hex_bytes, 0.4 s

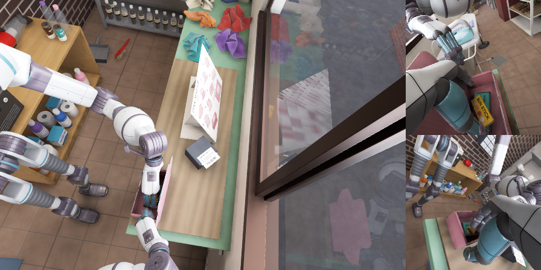R -91 976 65, 11 97 22, -55 -12 82, 48, tips 21 24 153, 30 92 155, 6 93 154. L -119 1011 222, -5 100 -1, -11 0 99, 104, tips 21 4 153, 30 -120 155, 6 -120 155. Base. Camera 1949, 10 90 43, 99 -11 0

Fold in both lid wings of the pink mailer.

7FF8028097F880A7FE9918008008008008008008008008007F69327517F15B09835188017618017FF8908018018AB7FE800800800
